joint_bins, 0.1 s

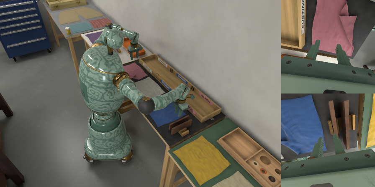R joints 46 107 -38 114 131 -96 42, 369 -511 117, -1 -1 -100, 0 -100 1, 28. L joints 119 51 -93 126 139 -112 22, 418 197 153, 0 0 -100, -100 -2 0, 46. Torso joints 216. Base. Camera -321 -1174 1155, 37 63 -68, 86 -50 1

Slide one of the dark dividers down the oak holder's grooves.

130 131 123 127 128 131 122 65 128 128 128 128 128 128 128 106 128 128 128 128
